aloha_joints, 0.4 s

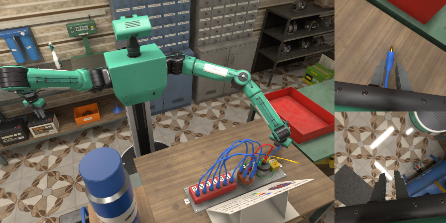R joints 136 45 78 126 75 55 40, -38 -617 240, 1 0 -100, 50 87 0, 17. L joints 79 53 -118 47 81 -69 -64, 591 736 44, -20 45 -87, 92 40 0, 22. Torso joints 703. Base. Camera 1214 -220 1128, -72 25 -65, 35 93 -3
[1.382, 0.932, -2.053, 0.813, 1.415, -1.212, -1.122, 0.20, 2.378, 0.786, 1.356, 2.203, 1.316, 0.954, 0.696, 0.16, 0.703, 0.000, 0.000, 0.000]

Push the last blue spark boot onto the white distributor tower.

[1.314, 0.910, -2.034, 0.735, 1.432, -1.160, -1.164, 0.20, 2.378, 0.786, 1.356, 2.204, 1.316, 0.954, 0.696, 0.16, 0.703, 0.000, 0.000, 0.000]
